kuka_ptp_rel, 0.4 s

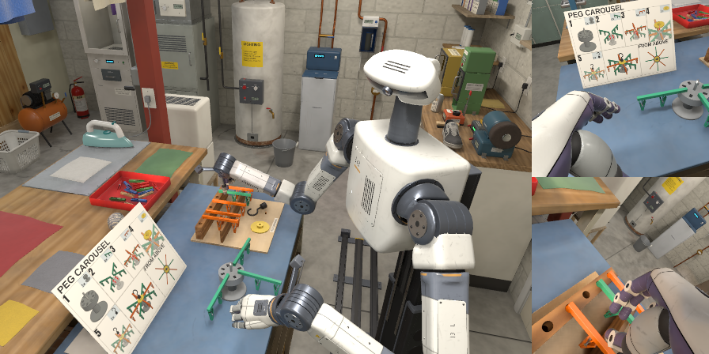R joints 15 21 24 90 -28 -96 61, 437 -607 144, -5 -9 -99, -12 -99 9, 18, tips 15 30 125, 24 63 125, 6 63 126, -10 40 66, -22 39 59. L joints 10 41 -19 127 58 -69 30, 428 122 228, -18 -47 -87, -93 36 1, 96, tips 15 12 123, 21 -106 124, 4 -106 125, -13 -107 122, -28 -104 102. Torso joints 877. Base. Camera 559 777 1016, -18 -84 -51, -98 21 1

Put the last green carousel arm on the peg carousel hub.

R: PTP_REL {A1 8.24, A2 4.71, A3 6.31, A4 -19.52, A5 -0.63, A6 4.51, A7 8.75}
R: GRIP(18.6)
L: PTP_REL {A1 -0.13, A2 0.10, A3 0.13, A4 0.09, A5 0.10, A6 0.06, A7 -0.03}
